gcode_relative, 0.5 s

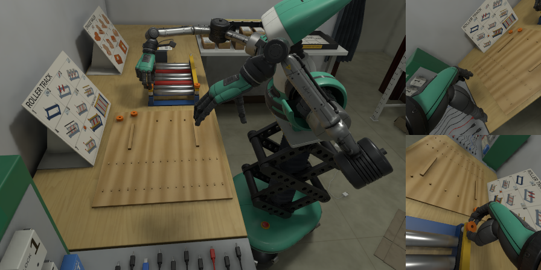R 639 -219 104, 0 1 -100, 31 95 1, 20, tips 14 29 124, 23 64 125, 6 63 125, -10 40 63, -21 39 57. L 419 344 302, 0 0 -100, -99 17 0, 96, tips 15 12 123, 21 -106 124, 4 -106 125, -13 -107 122, -28 -104 102. Base. Camera 549 924 710, -11 -78 -62, -99 11 4

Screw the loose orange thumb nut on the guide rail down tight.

T1 G91 G1 X0.0 Y0.6 Z0.8 A-0.3 B0.3 C-37.9 S4.1
T1 M100 (thumb) 0.3 -3.2 2.6
T1 M100 (index) 0.5 1.0 0.8
T1 M100 (middle) 0.0 0.6 1.0
T1 M100 (ring) 0.1 0.0 -4.6
T1 M100 (little) -0.4 0.8 -3.2
